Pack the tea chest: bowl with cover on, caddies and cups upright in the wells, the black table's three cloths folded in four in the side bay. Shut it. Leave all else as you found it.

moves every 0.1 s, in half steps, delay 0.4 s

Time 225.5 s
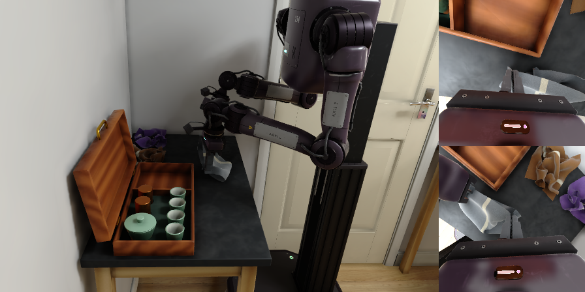C525 R491620539467593483429488569002e588588581 L495636503491600504478494597003e578592458

R500482494490524495500 L499460488503508512500
R500480494490526495500 L497460488503508512500
R498478496488528495500 L497458488503508512500
R498478496488528495500 L497458492501506514500
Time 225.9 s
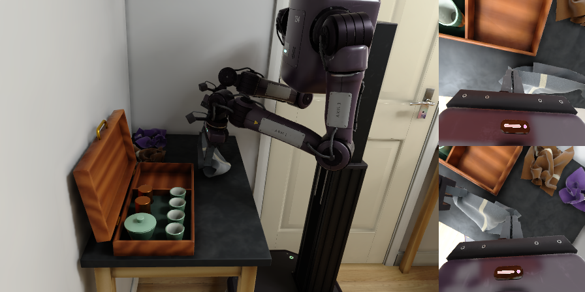C525 R490617538466592481438493578002e585589583 L494628501485599507483491598003e582591456

R498476496488526497500 L497458492501506516500
R498478498490526497500 L497462492501506516500
R498480498492524495500 L498468494501506514500
R498484500494518498500 L500476496499504510500
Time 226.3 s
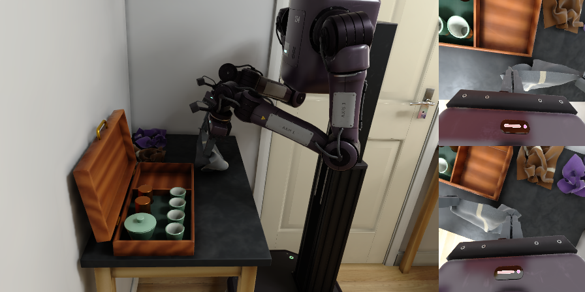C525 R490612537466592481457503590002e579589588 L493618498475596511491486599003e586591456

R500490500496510498500 L500484498500502506500
R502494500498506500500 L500492498500502504500
L502498498
hold
